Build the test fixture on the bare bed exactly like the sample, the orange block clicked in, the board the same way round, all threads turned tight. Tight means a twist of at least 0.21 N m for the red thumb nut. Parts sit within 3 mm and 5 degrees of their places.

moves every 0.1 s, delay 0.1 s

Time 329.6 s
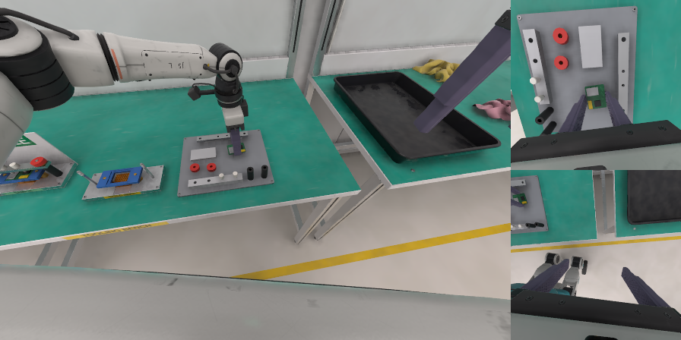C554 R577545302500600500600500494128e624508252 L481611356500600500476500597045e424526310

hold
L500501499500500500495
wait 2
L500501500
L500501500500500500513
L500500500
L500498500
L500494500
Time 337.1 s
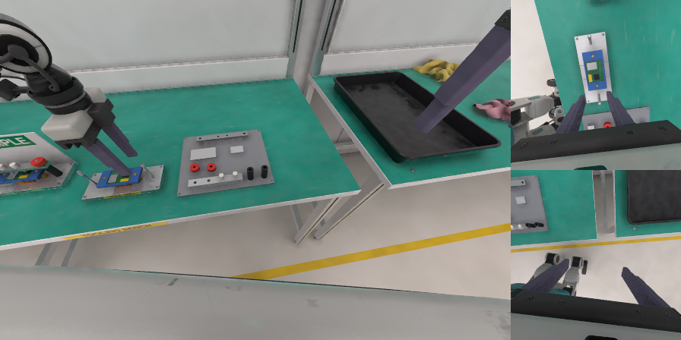C554 R577545302500600500600500494128e624508252 L417592323500600500484500599052e367524265

L552496503
L552498503
L552500502e529486532
L552502502e533486531
L552503503e535489530
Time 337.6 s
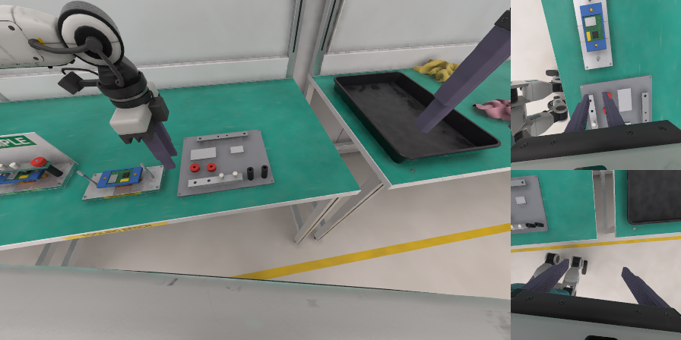C554 R577545302500600500600500494128e624508252 L445590324500600500484500599032e380516283

L551504503e537493529
L551505502e539495527
L551506502e542497525
L551508503
L550510503
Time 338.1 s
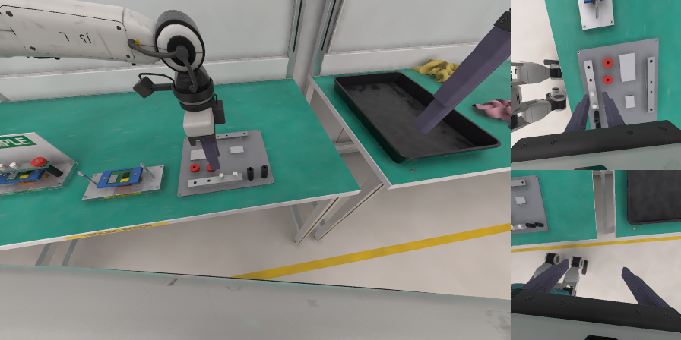C554 R577545302500600500600500494128e624508252 L473593326500600500484500599032e402512299

L545511502
L537511501
L525512501
L514511501
L505509501
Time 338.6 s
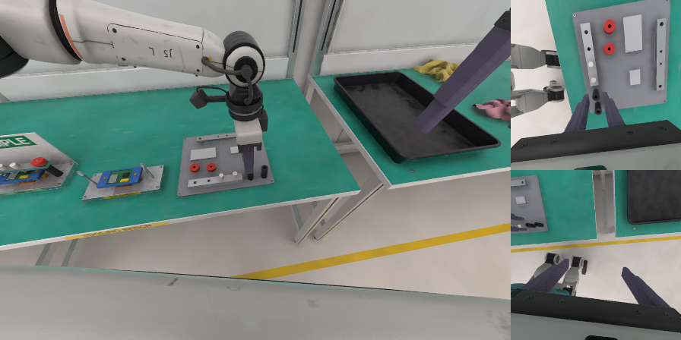C554 R577545302500600500600500494128e624508252 L493599326500600500484500599032e422515307

L501504501
hold
hold
hold
L500504500
L500508500
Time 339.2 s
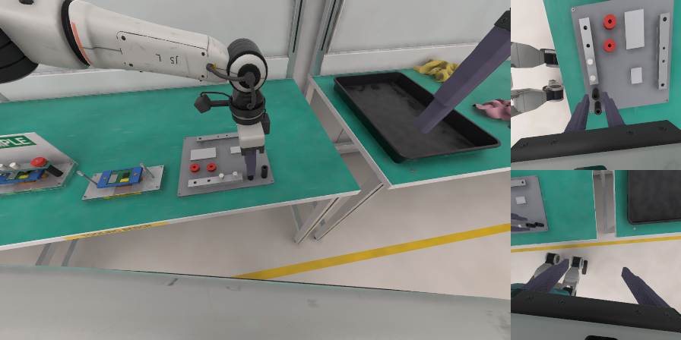C554 R577545302500600500600500494128e624508252 L494601327501600500484500599032e423516307

L500510500
L500510500
L500508500
L500505500500500500468
L500503500
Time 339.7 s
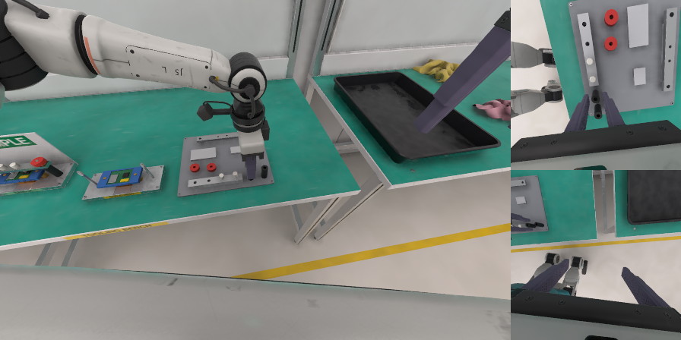C554 R577545302500600500600500494128e624508252 L494606327500600500484500599032e423518308

hold
hold
hold
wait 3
L500497500
L500493500
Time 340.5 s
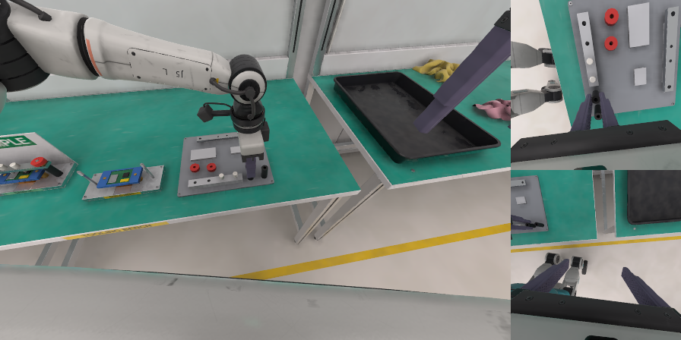C554 R577545302500600500600500494128e624508252 L494606327500600500484500599019e424519308

L500490500
L499487500e500490497
L494483499
L486479499
L472477498
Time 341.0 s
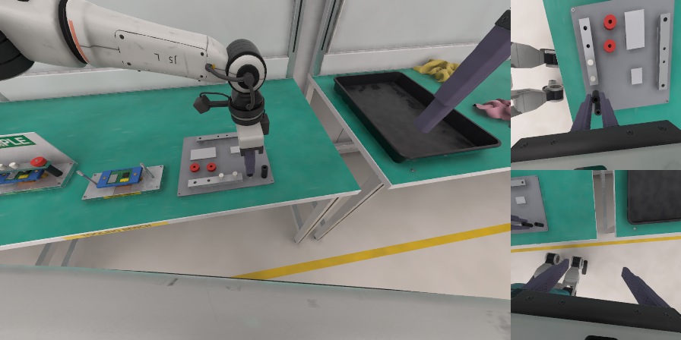C554 R577545302500600500600500494128e624508252 L493600326500600500484500599019e422514307

L459477497
L452480497
L449483497
L448486496
L447488496e460500473
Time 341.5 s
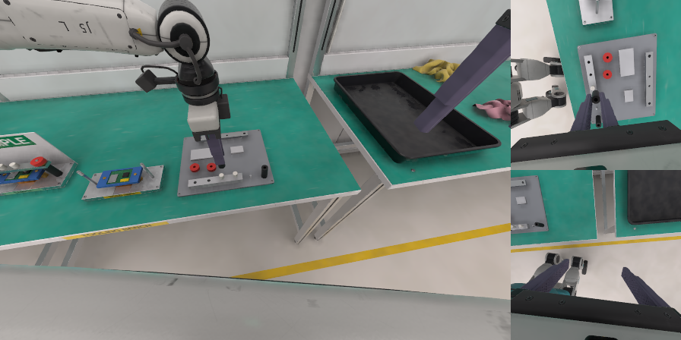C554 R577545302500600500600500494128e624508252 L471589325501600501484499599019e401511298

L447489496e462501470
L447491496e464506469
L447492496e466509468
L446493497
L446493497
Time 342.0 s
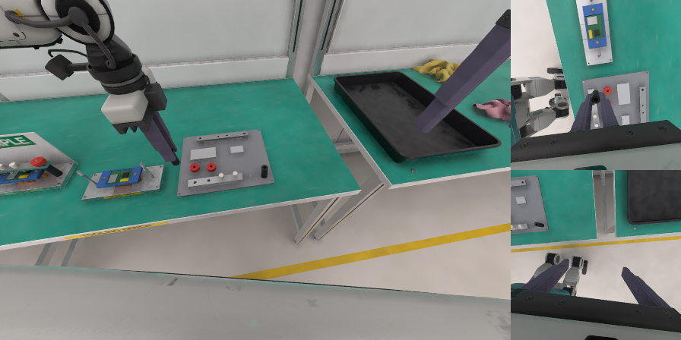C554 R577545302500600500600500494128e624508252 L442583323501600500484500599019e379513281

L446495497
L447495497
L446496497
L446497497
L446499497
